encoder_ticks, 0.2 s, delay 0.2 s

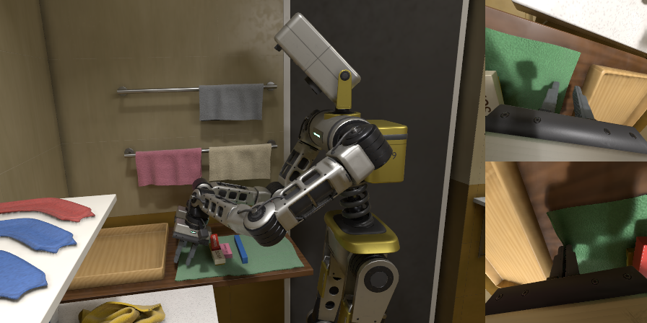R joints 28 -3 -16 79 2 -85 -82, 554 -109 25, 37 6 -93, -92 -13 -38, 2. L joints 54 9 -71 73 33 -81 -22, 536 26 34, 36 5 -93, 92 14 36, 28. Torso joints 486. Base. Camera 361 1012 571, -2 -97 -23, -100 3 -3
2367,2015,1866,2942,2072,1087,1120,2,2662,2152,1241,2879,2425,1125,1793,28,486,0,0,2048

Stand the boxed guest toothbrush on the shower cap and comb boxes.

2368,2015,1866,2942,2072,1086,1120,0,2655,2213,1310,3015,2520,1066,1794,31,486,0,0,2048
